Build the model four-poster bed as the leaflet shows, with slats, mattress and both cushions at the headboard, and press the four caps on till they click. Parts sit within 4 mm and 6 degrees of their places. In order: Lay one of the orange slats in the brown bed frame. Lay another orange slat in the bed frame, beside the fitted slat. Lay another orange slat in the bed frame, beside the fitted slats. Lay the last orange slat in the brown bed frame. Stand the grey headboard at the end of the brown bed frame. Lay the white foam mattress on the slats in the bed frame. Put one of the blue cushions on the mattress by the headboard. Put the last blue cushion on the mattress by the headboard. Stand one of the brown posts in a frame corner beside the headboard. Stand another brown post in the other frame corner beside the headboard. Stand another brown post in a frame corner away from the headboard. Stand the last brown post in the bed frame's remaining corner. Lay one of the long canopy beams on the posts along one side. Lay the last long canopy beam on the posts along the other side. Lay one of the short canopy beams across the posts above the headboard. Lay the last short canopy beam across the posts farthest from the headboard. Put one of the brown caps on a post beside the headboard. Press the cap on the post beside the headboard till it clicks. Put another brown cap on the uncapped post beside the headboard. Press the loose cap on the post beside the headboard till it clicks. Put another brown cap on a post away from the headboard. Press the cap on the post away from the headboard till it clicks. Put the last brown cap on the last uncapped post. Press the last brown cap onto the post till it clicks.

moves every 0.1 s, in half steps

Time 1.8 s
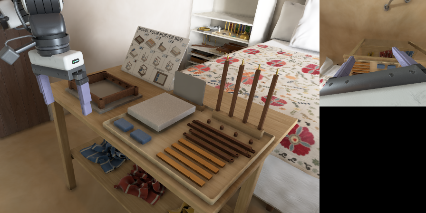C529 R449568370509600497413509548110e399525449

R543512490499528476500e494494502
R549512487500534472500e494492502
R555510483502540468500e492494506
R559508481504546462500e492494504
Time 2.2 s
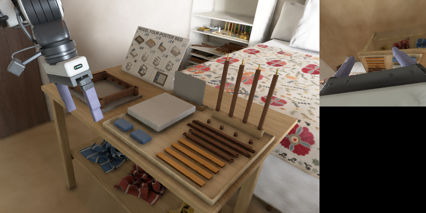C529 R460571367528596493432525569110e398524449

R561504479508552458500e490494507
R561498475512560455500e490494507
R558494471515566451500e488492507
R554490465521570447500e488492507
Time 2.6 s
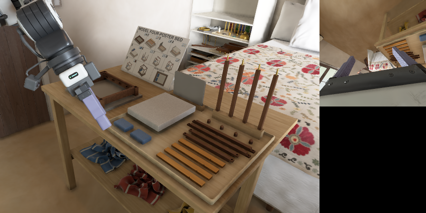C529 R473571362553583483478533592110e396522450

R548482459527574442500e488492507
R539476450531580436500e486492507
R529466438534586430500e486494509
R514454425536588424500e488496509
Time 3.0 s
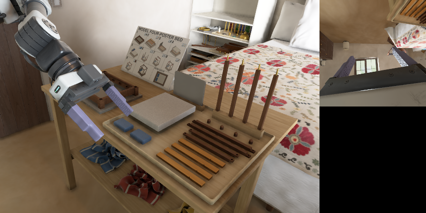C529 R480566353570563466535511593110e394520451

R501438416532584418500e492500506
R485428409524578419500e496506506
R467422408516574423500e500510504
R447428409516574425500e504514504
